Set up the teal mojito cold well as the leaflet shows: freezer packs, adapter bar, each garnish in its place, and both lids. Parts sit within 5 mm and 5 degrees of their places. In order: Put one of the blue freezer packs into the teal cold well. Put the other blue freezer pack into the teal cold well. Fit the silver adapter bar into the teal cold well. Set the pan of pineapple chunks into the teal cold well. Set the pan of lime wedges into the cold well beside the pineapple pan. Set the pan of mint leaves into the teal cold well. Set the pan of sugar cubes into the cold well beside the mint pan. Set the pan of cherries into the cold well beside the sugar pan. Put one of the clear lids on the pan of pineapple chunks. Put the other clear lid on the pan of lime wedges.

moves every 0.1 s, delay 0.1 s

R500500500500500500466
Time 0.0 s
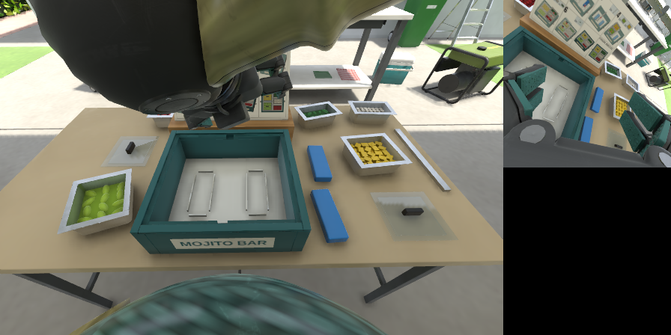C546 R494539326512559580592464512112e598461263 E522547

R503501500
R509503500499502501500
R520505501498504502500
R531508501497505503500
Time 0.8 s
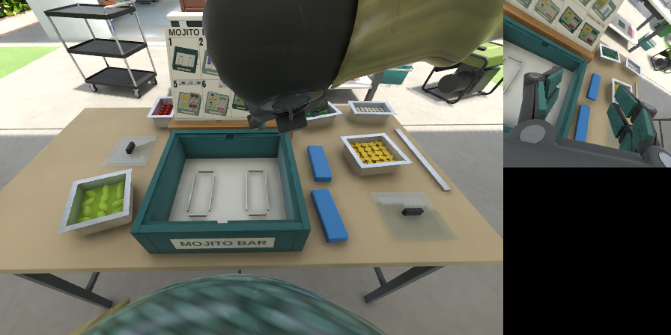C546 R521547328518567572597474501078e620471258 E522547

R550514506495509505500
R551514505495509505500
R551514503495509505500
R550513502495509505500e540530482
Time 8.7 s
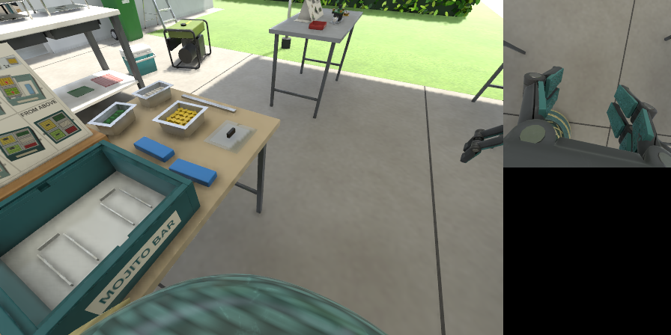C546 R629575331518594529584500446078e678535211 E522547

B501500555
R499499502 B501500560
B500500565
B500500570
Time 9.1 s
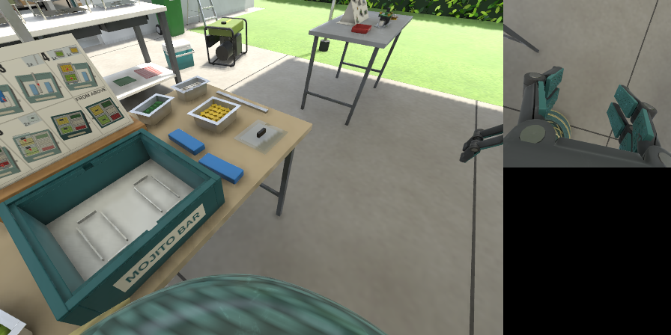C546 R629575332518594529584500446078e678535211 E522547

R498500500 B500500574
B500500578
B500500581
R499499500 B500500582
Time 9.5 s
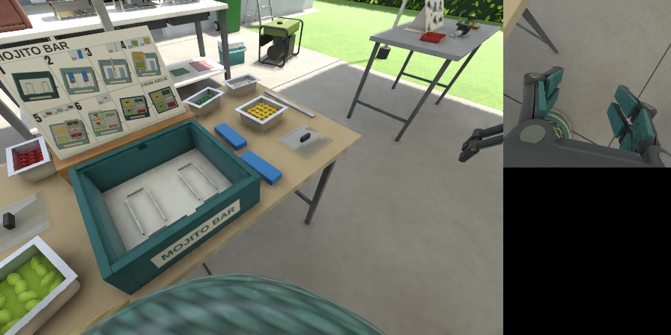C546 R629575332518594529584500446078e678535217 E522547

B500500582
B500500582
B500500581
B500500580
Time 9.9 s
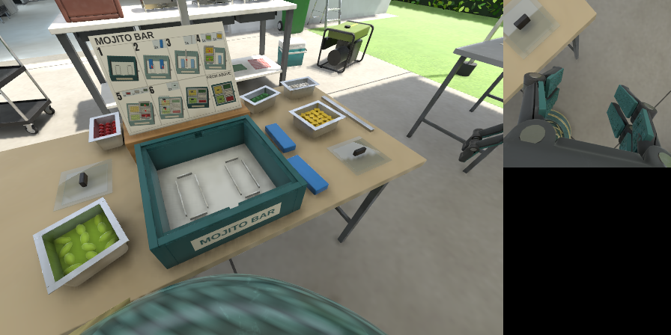C546 R629575332518594529584500446078e678535217 E522547

B500500578
B500500574
B500500569
B500500564
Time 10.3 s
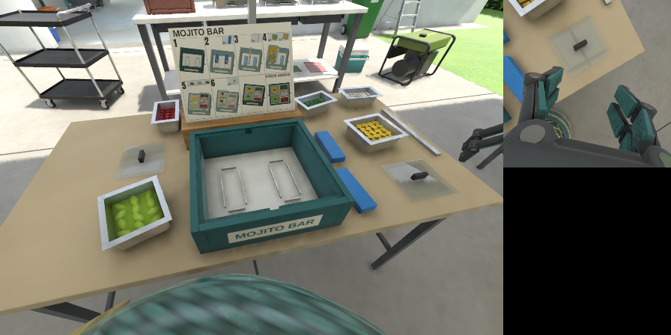C546 R629575332518594528584500446078e678535216 E522547

B500500560
B500500553
R500499499 B500500546
B500500539
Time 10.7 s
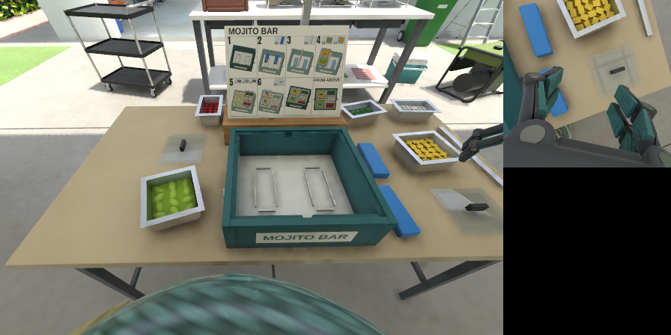C546 R629575331519594528584500446078e678535214 E522547

R500500499 B500500532
B500500524
B500500516
R500499499 B500500508
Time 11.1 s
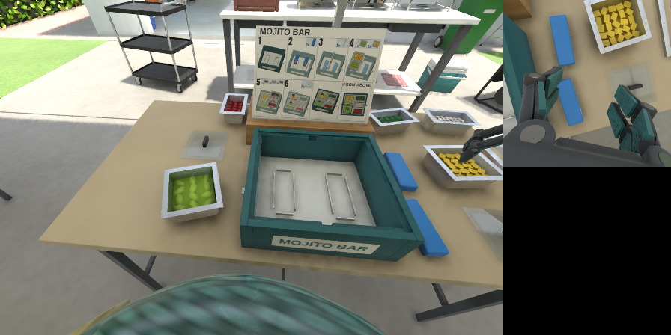C546 R629575331519594529584500446078e678535211 E522547

hold
hold
hold
hold
E488497
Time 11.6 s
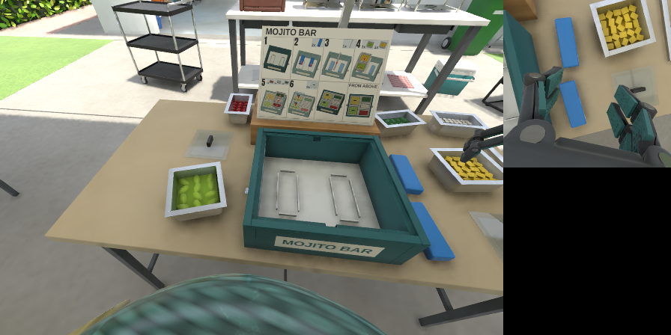C546 R629575331518594529584500446078e678535211 E522547

E461490
E429482
E406476
E403475
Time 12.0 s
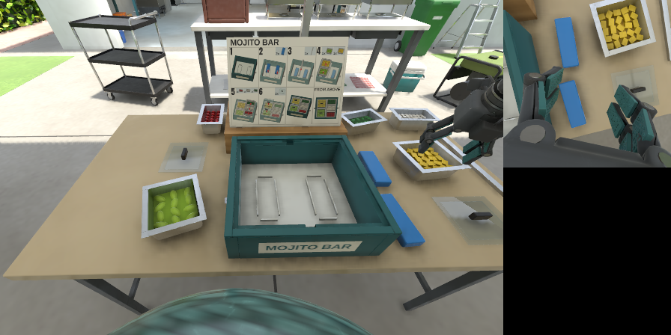C542 R594577364509594533596500473078e676537263 E505542

E422480
E453488
hold
R499500500
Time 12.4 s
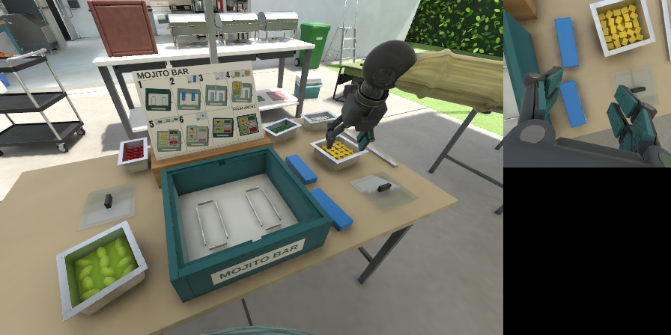C539 R563578380502594534600500494078e664538299 E492539

hold
hold
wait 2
R497503503500499500500
R495507508500497500500
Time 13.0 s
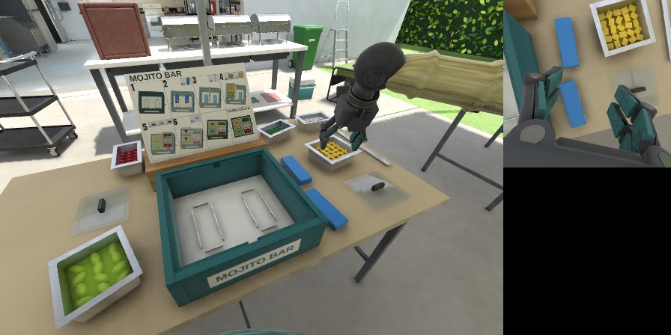C539 R562578380502594534600500494078e664538300 E492539

R491514516499494500500
R487520522499492500500
R483526527500489500500
R482529531500488500500
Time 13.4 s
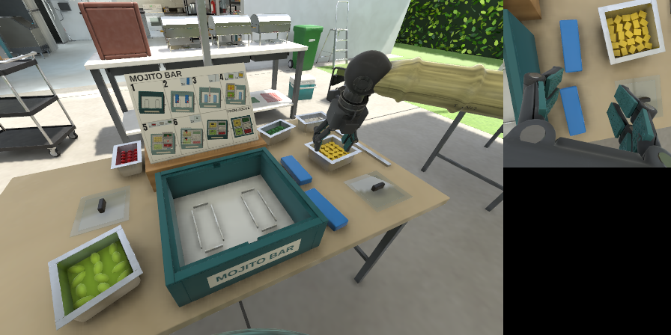C539 R557585388499594533600500504078e660537307 E492539

R482530533500487500500
R481531534500487500500
R479531534500487500500
R480531532500487500500e481508528
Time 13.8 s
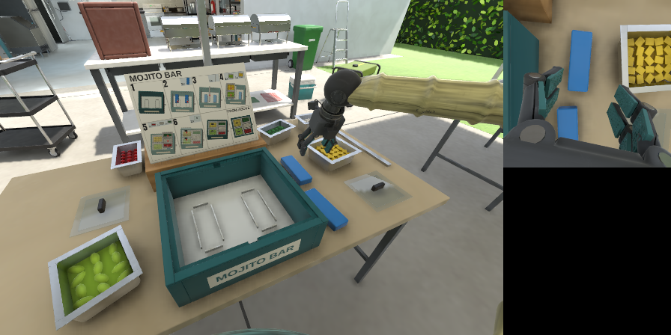C539 R549599403493595531597500524078e651537319 E492539

R484530525500490501500
R490529517501494501500
R495522509501497500500
R497514503501498500500
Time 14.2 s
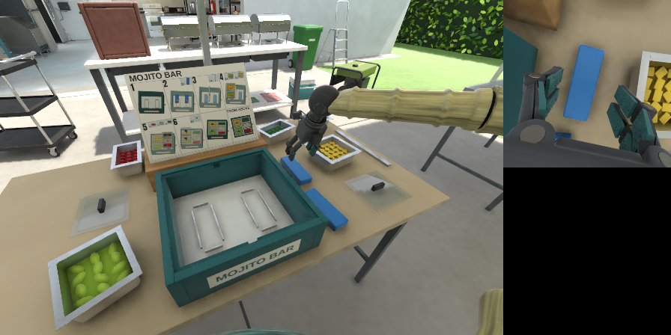C539 R543613413489595529593500536078e646541326 E492539

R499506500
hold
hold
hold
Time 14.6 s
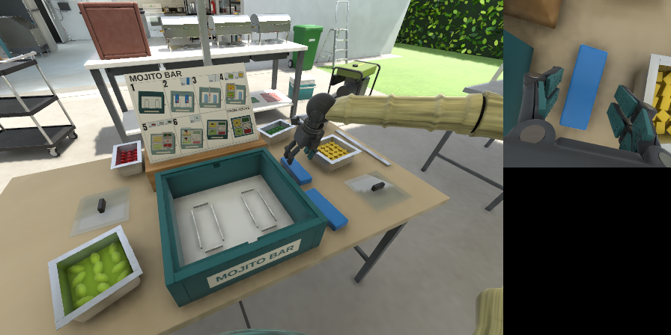C539 R543614413489595529593500537078e646542326 E492539

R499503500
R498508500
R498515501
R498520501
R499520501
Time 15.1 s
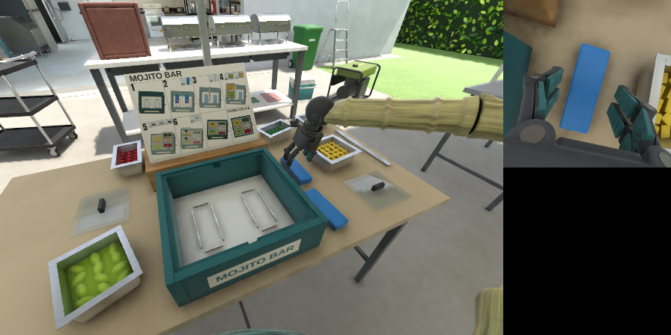C539 R542619413489595529593500537078e646543328 E492539

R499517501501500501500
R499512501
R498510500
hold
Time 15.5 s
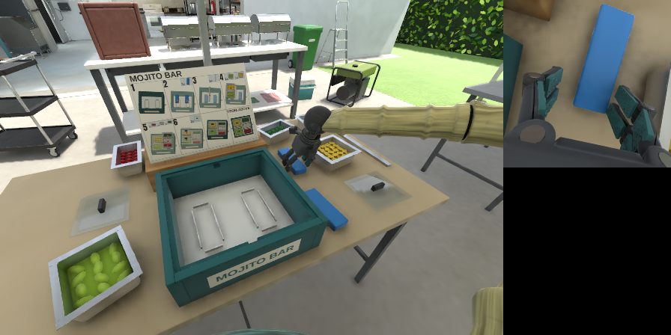C539 R542624414489594531593499537079e645545329 E492539

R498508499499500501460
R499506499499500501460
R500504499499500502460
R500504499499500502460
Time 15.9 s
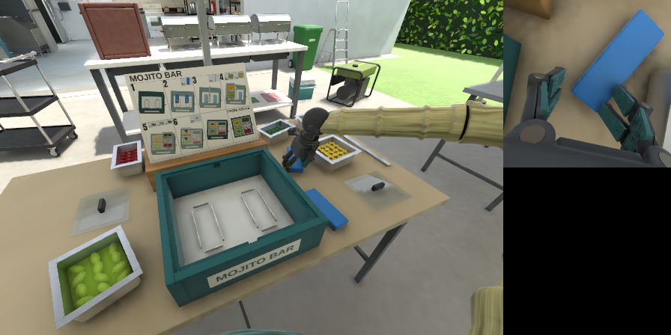C539 R542625414489595530593499537055e645545329 E492539

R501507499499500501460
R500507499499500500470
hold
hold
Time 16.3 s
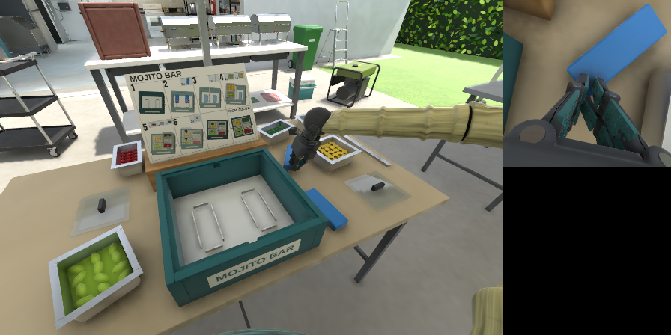C539 R542624414487594531593500538005e646545329 E492539

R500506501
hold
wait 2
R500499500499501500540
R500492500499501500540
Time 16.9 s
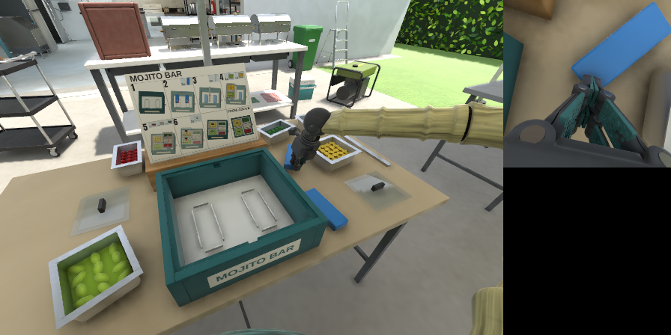C539 R542625414488595530593501537001e645545329 E492539

R500481501500503500540e500495498
R500474503500506499540e498492499
R500482509500511499540
R499493516500516499537
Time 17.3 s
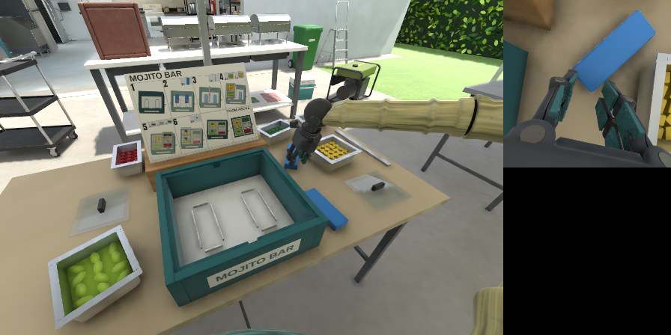C539 R542617416491595531596500528056e644542329 E492539

R499499519500518500500
R499499518500519500500
R500498517500519499500
R498497517501518499500
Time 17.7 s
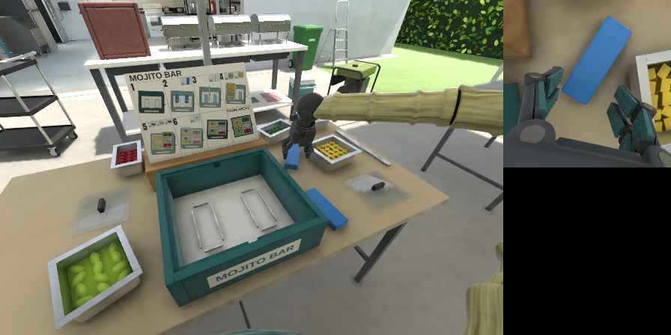C539 R542616424500595532600500500077e636538335 E492539

R497498516501516499500
R498498514501514499500
R499499510500511500500
R500499505500507500500
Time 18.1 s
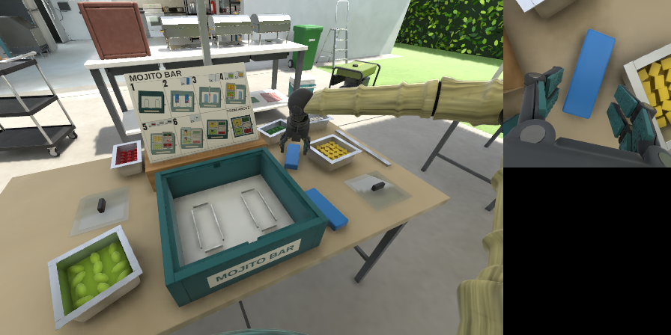C539 R541616430507595531597500477077e630536339 E492539

R500499502
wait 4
R500500500
hold
hold
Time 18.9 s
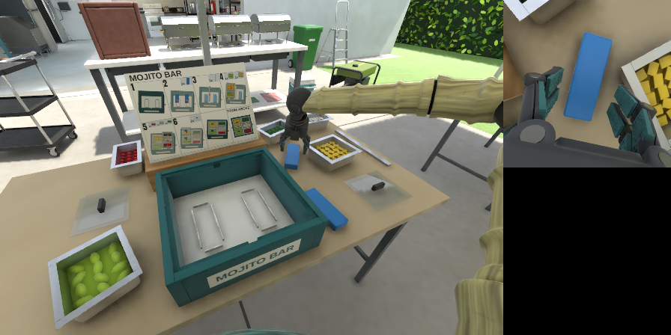C539 R541616431508595531597500476077e629536340 E492539

R500500500
hold
R500500499
R500503500
R501508503501499500500
R501515504501498500500
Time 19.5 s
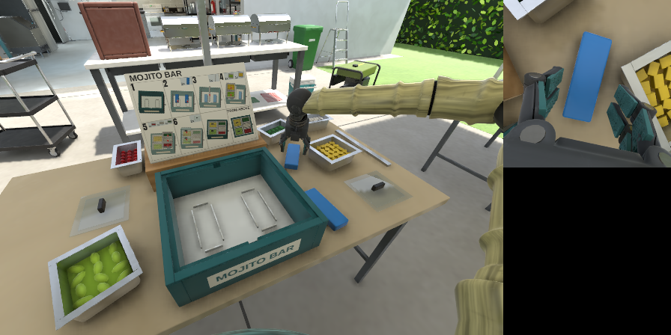C539 R541617431508594532597500477077e629537340 E492539

R501521503
R500520502
R499515501e500510504
R499508501
